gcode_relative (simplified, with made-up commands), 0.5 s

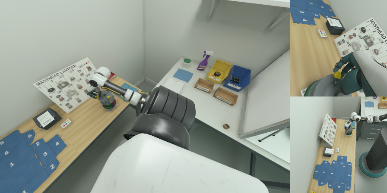R 501 -339 970, -1 0 -100, 91 41 -1, 9, tips 13 35 123, 24 60 124, 1 57 122, -10 41 61, -21 40 55. Base. Head -69 54. Camera 18 -76 1553, 22 -54 -81, -93 -37 0

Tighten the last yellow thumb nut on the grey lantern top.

G91 G1 X2.0 Y0.2 Z0.3 A-0.1 B0.1 C-53.1 S0.0
M100 (thumb) -2.6 -20.1 14.3
M100 (index) 1.4 10.6 5.6
M100 (middle) 1.0 11.0 6.9
M100 (ring) 0.1 0.5 -3.1
M100 (little) -0.6 1.0 -2.8
